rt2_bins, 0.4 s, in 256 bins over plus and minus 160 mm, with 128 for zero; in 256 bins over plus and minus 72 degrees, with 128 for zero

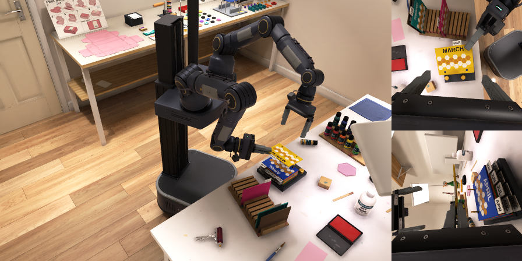R 465 -237 890, 94 32 -12, -7 -15 -99, 3. L 536 -174 997, -7 -33 -94, -80 59 -14, 110. Base. Camera 623 -1262 1826, -35 69 -64, 89 45 0

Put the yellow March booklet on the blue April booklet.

0 128 127 125 128 128 128 255 128 128 128 128 128 128 0 128 128 128
